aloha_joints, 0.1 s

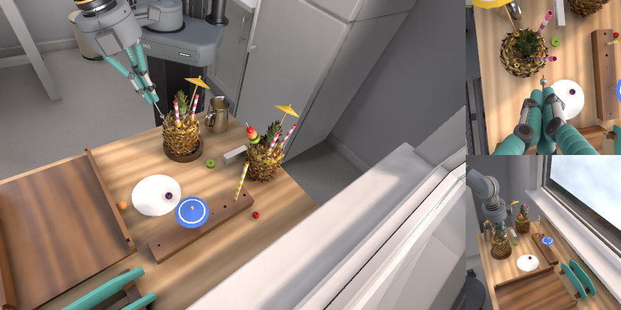R joints 35 -53 10 114 7 64 -7, 453 107 250, -6 34 -94, 12 93 34, 2. Torso joints 776. Base. Camera 901 320 638, -64 2 -77, -15 98 15
[0.605, -0.930, 0.176, 1.997, 0.130, 1.122, -0.124, 0.02, 0.776, 0.000, 0.000, 0.000]

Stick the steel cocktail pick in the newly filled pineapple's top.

[0.698, -0.906, 0.092, 2.074, 0.164, 1.209, -0.127, 0.00, 0.776, 0.000, 0.000, 0.000]
